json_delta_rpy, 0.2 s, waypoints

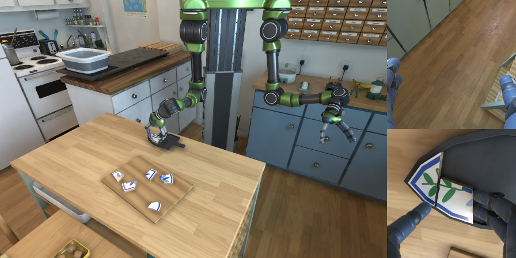R 275 -465 904, -8 -18 -98, 44 88 -20, 55, tips 0 -36 145, 12 36 146, -12 36 146. L 538 425 988, 75 -4 -66, -9 -99 -5, 126, tips 0 75 145, 12 -74 147, -12 -74 147. Base. Camera 1312 -365 1591, -84 10 -53, 12 99 0

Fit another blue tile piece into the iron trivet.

{"right": {"position": {"x": 1.2, "y": 2.3, "z": 9.7}, "grip": 0.40, "thumb": {"thumb_x": 0.0, "thumb_y": 2.0, "thumb_z": 0.0}, "index": {"index_x": 0.0, "index_y": -2.0, "index_z": 0.0}, "middle": {"middle_x": 0.0, "middle_y": -2.0, "middle_z": 0.0}}, "left": {"position": {"x": -0.2, "y": 0.0, "z": 0.1}}}
